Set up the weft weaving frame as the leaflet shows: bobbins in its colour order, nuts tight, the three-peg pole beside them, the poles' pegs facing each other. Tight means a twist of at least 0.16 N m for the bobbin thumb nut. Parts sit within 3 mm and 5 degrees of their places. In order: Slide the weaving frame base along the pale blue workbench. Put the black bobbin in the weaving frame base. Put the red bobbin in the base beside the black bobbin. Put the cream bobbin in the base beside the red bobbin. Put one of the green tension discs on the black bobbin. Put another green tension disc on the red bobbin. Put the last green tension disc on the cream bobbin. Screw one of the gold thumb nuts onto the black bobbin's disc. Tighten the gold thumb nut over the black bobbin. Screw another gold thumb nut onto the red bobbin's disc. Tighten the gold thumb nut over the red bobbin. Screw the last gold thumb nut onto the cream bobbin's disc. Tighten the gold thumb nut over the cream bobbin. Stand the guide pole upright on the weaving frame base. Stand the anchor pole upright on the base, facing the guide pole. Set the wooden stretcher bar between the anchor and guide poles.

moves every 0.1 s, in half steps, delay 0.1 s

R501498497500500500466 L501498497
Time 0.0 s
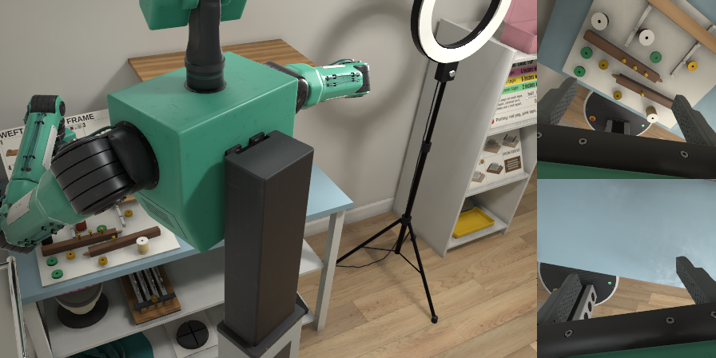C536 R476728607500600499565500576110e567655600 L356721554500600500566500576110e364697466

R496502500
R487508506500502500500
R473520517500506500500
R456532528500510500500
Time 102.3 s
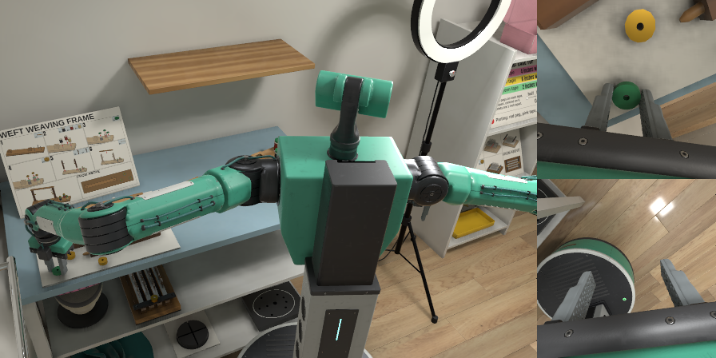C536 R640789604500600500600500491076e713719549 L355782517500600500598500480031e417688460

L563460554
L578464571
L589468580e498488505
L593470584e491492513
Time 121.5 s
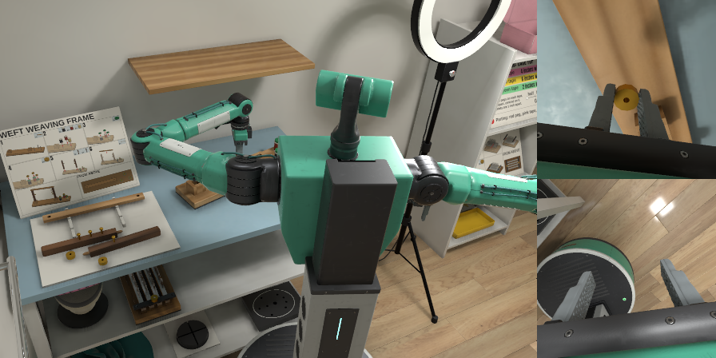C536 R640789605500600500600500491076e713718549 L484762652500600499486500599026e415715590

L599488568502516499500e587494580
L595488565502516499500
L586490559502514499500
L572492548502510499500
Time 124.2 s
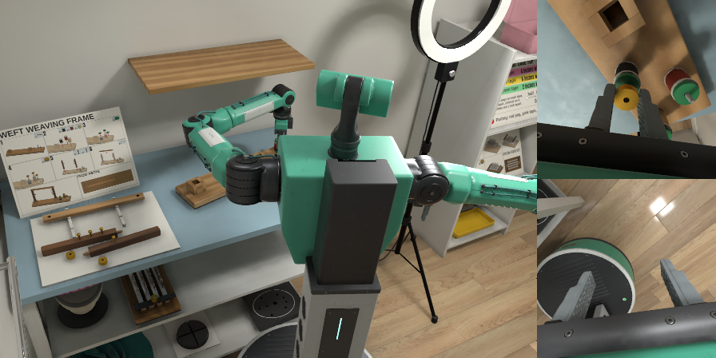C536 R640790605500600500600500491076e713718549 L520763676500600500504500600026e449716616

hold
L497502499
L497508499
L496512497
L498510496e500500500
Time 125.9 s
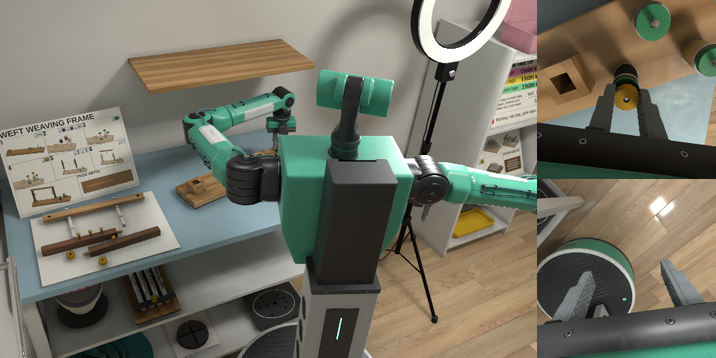C536 R641790605500600500600500491076e713718548 L520766676500600500600500506025e448713616

L498500496502608499500e501492502
L498500496502608499500
L498500496500608500500
L498500496500610500500e501490502
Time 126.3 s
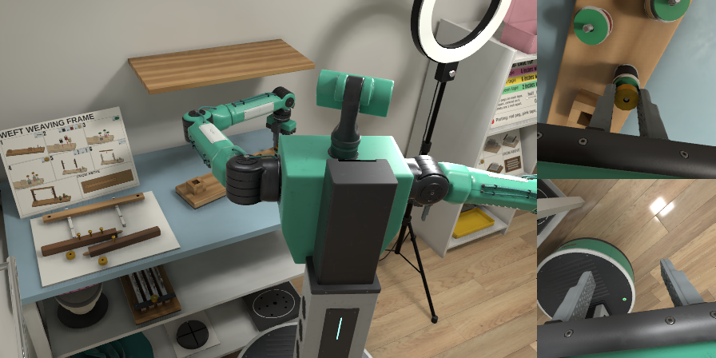C536 R641790605500600500600500491076e713718548 L520766676500600500574500433025e448711616

L498500496502610499500
L498500496500610500500
L496500497500608500500
L496500497502608499500e501492502
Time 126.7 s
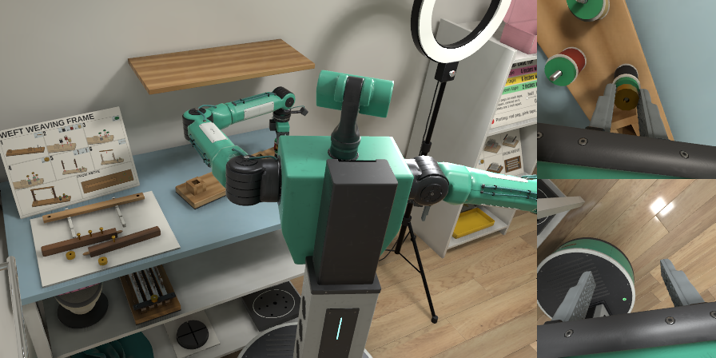C536 R641790605500600500600500491076e713718549 L520766676500600500513500401025e448710617

L496500497502608499500
L496500497502610499500
L496500497502608499500
L496500497502608499500e500496500
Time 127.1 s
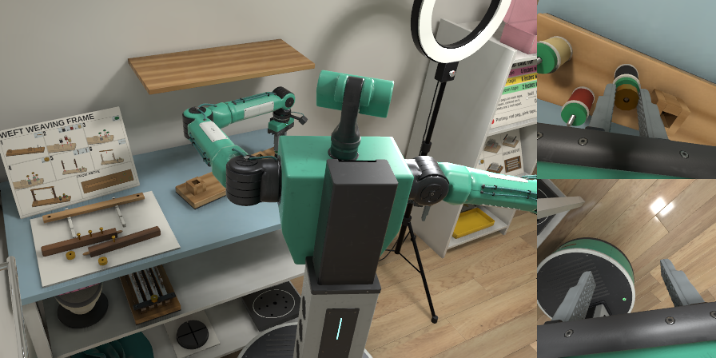C536 R641790605500600500600500491076e713718549 L520766676500600499431500428025e448709617

L497500499502608499500
L497500499502610499500
L497500499502610499500e500496500
L497500499502606499500
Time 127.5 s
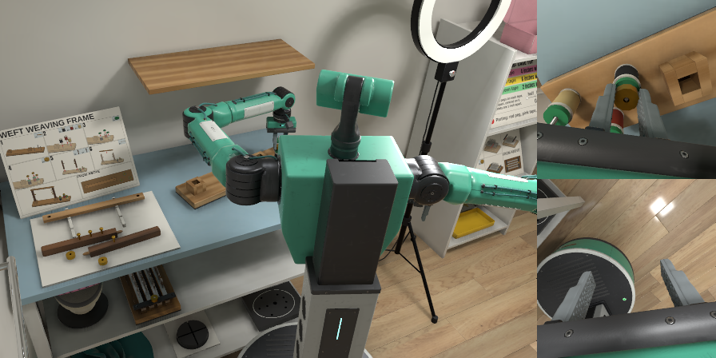C536 R641790604500600500600500491076e713718549 L520766676500600499401500489025e448708617

L497500499502592499500
L497500499502574499500
L497500499502544499500
hold
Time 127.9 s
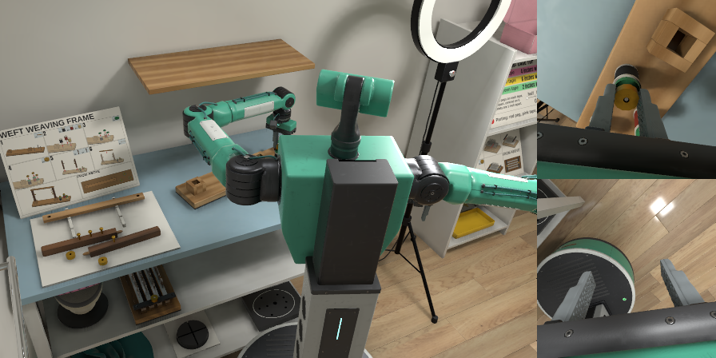C536 R641790605500600500600500491076e713718548 L520766676499600500418500557025e448707617

hold
hold
L499500498502500499514
Le500498500
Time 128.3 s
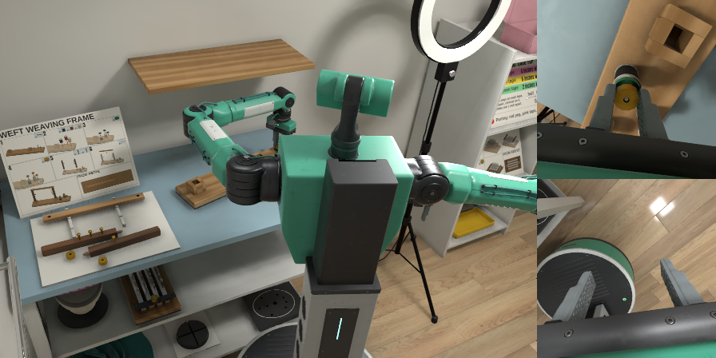C536 R641790605500600500600500491076e713718548 L520766676499600500420500559025e448707617

hold
hold
L497498499499484498500
L497498499499458498500
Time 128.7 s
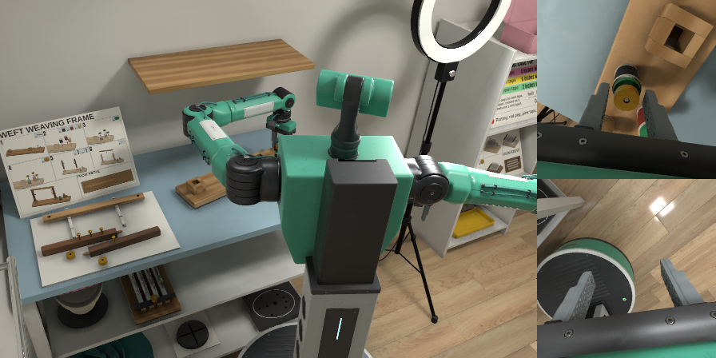C536 R641790605500600500600500491076e713718549 L520766676500600500419500559039e448707617

L499498498500430500500e503500501
L499498498500408500500
L499498498500396500500
L498500496500394500500e503506501
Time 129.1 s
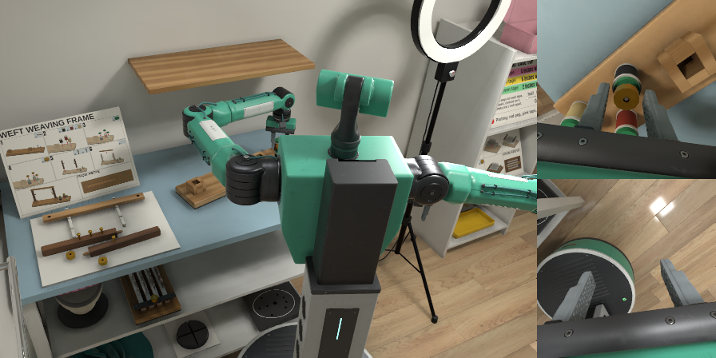C536 R641790605500600500600500491076e713718549 L520766676500600500400500507039e448707617

L498498496500394500500
L499498498500392500500
L499498498500392500500e505506502
L499498498500392500500
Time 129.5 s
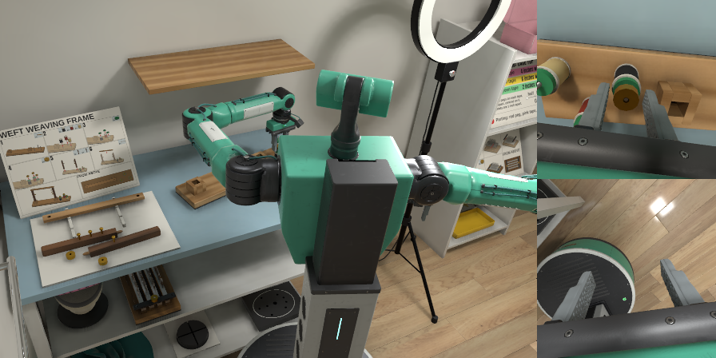C536 R641790605500600500600500491076e713718548 L520767676500600500425500434039e448709617

L497498499500392500500e503502501
L496500497499392498500
L497498499499394498500
L499498498500394500500
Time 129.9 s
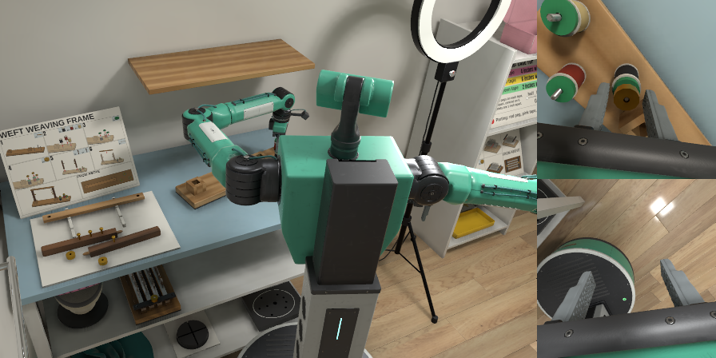C536 R641790605500600500600500491076e713718548 L520766676500600500493500400039e448709617

L499498498500392500500e505506502
L500498496500392500500
L498498496499394498500e504500503
L499500498499394498500
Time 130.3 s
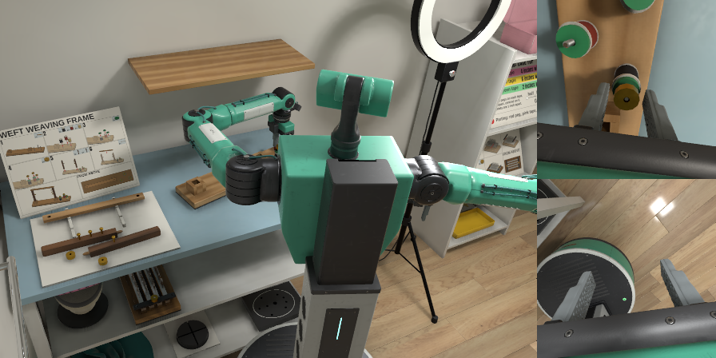C536 R641790605500600500600500491076e713718548 L520766676500600500566500425039e448711616

L497498499500392500500
L499498498500392500500
L498498496500392500500
L498498496499394498500e505508502
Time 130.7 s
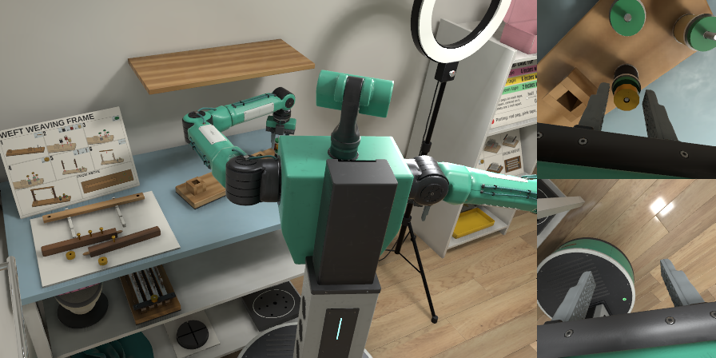C536 R641790605500600500600500491076e713718549 L520766676500600500600501494039e448712616

L499500498499394498500
L497498499500392500500
L499498498500392500500e505506502
L499498498500392500500
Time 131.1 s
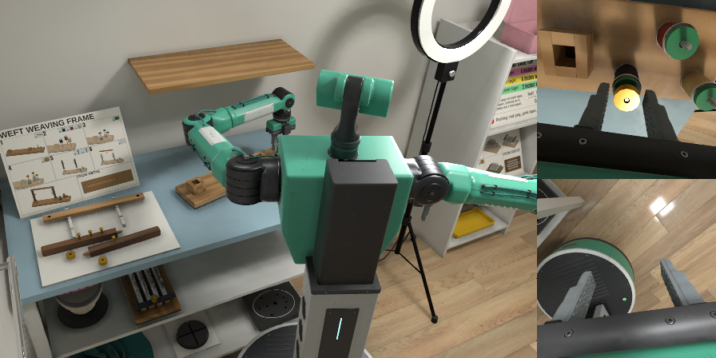C536 R641790605500600500600500491076e713718548 L520766676500600500575500566039e448715616

L498500496500400500500
L496500497500416500500
L497498499500442500500
L499496498502472499500
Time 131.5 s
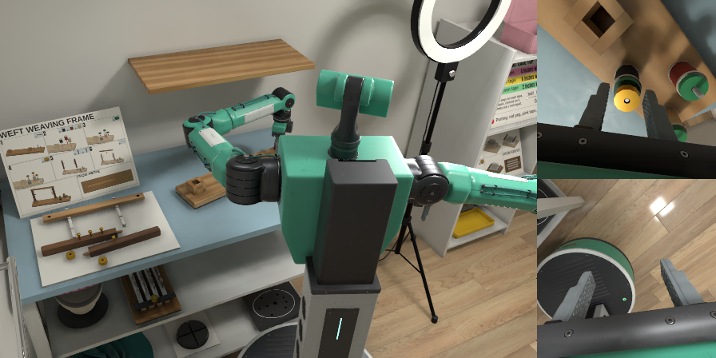C536 R641790605500600500600500491076e713718548 L520767676500600500518500598039e449716616

hold
hold
L497500499500502500461
hold
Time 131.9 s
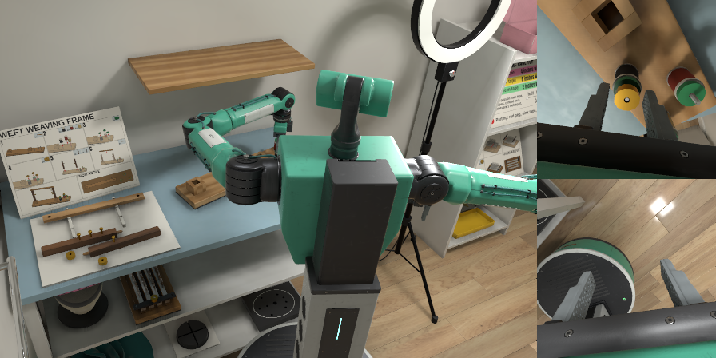C536 R641790605500600500600500491076e713718548 L520766676500600500511500599039e449717616

hold
hold
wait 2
L498498496500528500500e501492502
L499498498500558500500
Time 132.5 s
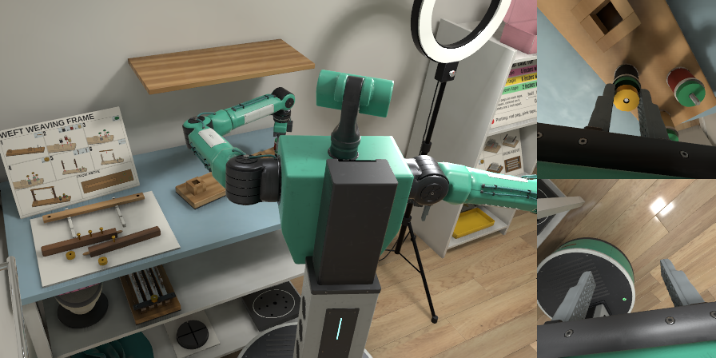C536 R641790605500600500600500491076e713718549 L520766676500600500513500599027e449717616

L499498498500584500500
L498498496500600500500
L498498496500606500500e502488504
L498498496500608500500
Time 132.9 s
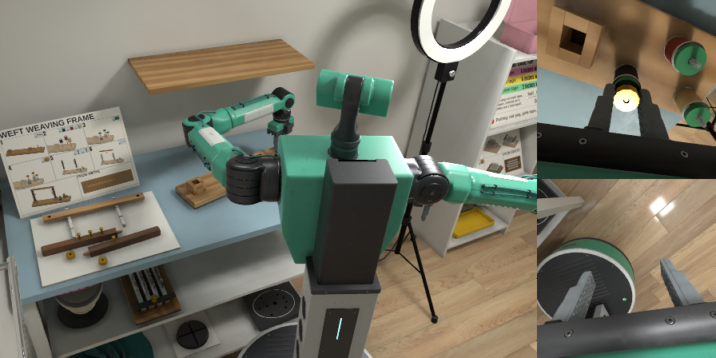C536 R641790605500600500600500491076e713718548 L520767676500600500562500578027e448715616

L498498496500608500500
L498498496500606500500e501490502
L498498496500606500500
L498498496500608500500
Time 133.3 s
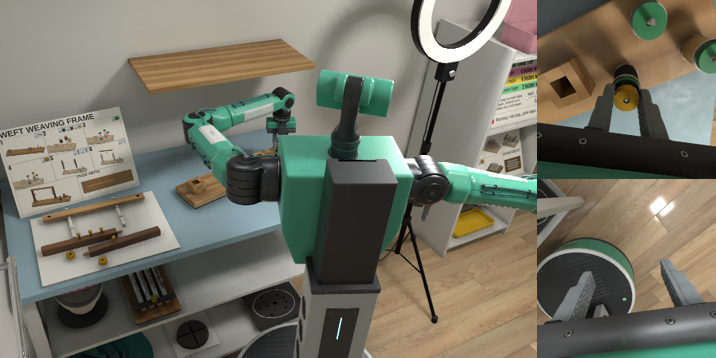C536 R641790605500600500600500491076e713718548 L520767676500600500600500502027e448713616

L498498496502608499500e501492502
L498498496502608499500
L498498496501608502500
L496498497501606502500
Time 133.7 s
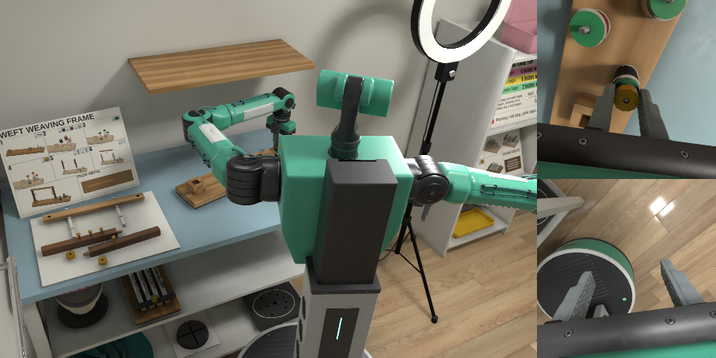C536 R641790605500600500600500491076e713718549 L520767676500600500571500430026e448711616

L496498497500608500500e501488502
L496498497500608500500
L496498497503608501500
L496498497502608499500
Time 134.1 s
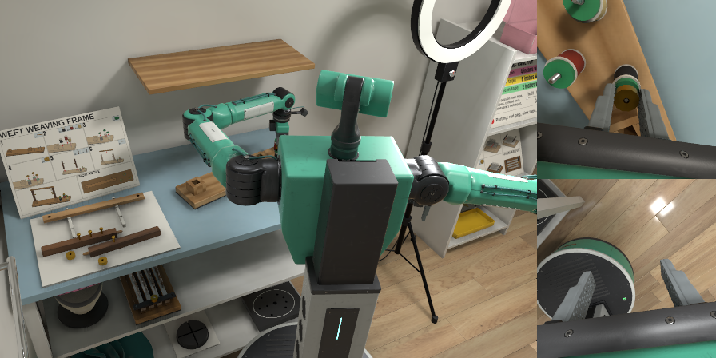C536 R641790605500600500600500491076e713718548 L520767676500600500501500400026e448709617

L496498497502606499500e501492502
L496498497503606501500
L497498499503608501500
L497498499500608500500
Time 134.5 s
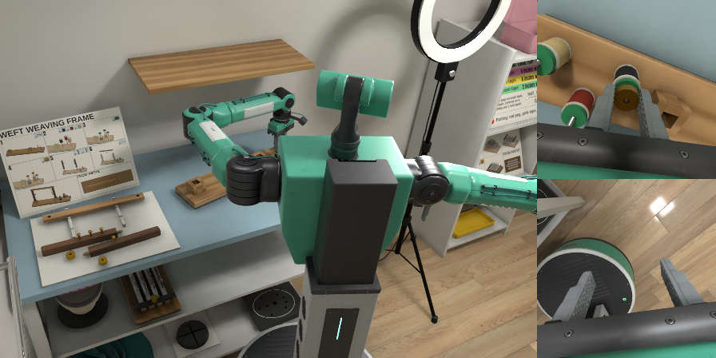C536 R641790605500600500600500491076e713718549 L520767676500600500430500429026e448708617

L497498499500606500500e503496501
L497498499502608499500
L497498499502608499500
L497498499502604499500e501492502
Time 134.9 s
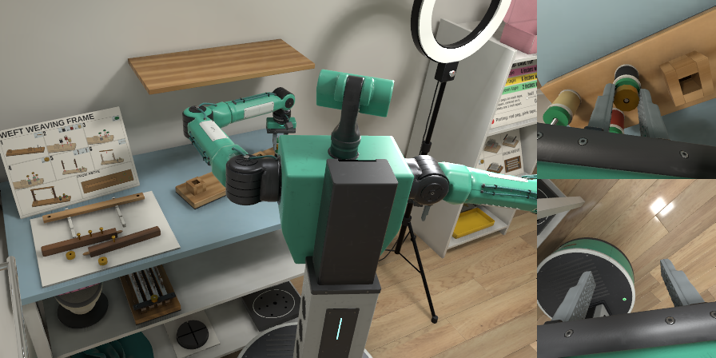C536 R641790605500600500600500491076e713718549 L520767676500600500400500500026e448708617

L497498499502592499500
L497498499502574499500
L499498498500542500500
L499498498500516500500
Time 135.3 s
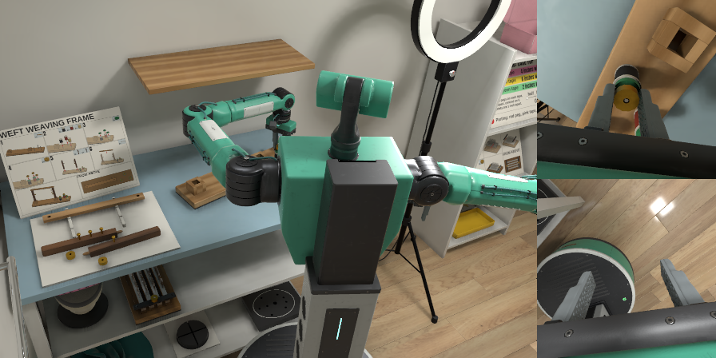C536 R641790605500600500600500491076e713718549 L520767676500600500418500557026e448707617

hold
hold
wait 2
L499498498502500499512
hold
